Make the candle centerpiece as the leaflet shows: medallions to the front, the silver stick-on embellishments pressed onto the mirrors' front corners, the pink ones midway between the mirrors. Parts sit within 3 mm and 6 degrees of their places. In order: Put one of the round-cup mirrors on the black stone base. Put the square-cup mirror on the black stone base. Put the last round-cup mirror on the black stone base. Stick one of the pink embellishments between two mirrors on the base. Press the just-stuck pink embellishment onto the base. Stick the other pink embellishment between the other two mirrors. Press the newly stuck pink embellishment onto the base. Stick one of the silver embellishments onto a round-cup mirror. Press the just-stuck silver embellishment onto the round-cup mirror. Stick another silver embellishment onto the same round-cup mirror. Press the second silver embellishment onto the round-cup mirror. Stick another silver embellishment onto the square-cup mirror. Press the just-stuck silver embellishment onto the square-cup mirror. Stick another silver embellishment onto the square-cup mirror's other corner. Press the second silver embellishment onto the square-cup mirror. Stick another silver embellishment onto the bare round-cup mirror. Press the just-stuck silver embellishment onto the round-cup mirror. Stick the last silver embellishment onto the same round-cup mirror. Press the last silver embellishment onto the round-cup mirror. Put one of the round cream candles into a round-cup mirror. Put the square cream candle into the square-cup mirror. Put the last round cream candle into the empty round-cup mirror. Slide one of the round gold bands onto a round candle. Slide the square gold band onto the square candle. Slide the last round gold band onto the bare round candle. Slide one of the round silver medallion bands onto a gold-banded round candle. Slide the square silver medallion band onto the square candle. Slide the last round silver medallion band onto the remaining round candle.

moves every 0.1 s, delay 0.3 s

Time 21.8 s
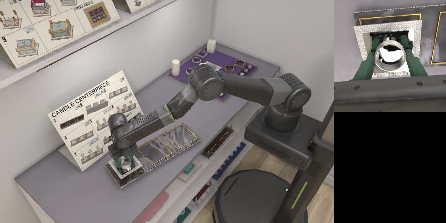C543 R454763447501600500580499561055e535660459

R501510500
R501506500
R501503500
R501503500
hold
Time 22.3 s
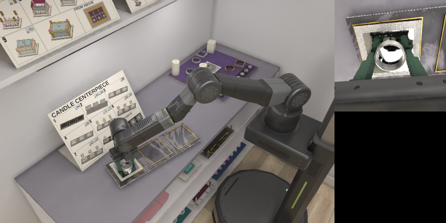C543 R454770448500600500581500559055e534663459

hold
R502502499
R503503499
R503503500
R503503502
R502502502
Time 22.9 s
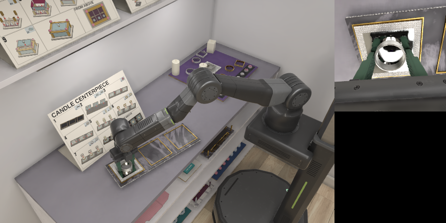C543 R454770448499600500581501559055e534664459

R500502502
R499501500
R499501498
R501501498
R502501498
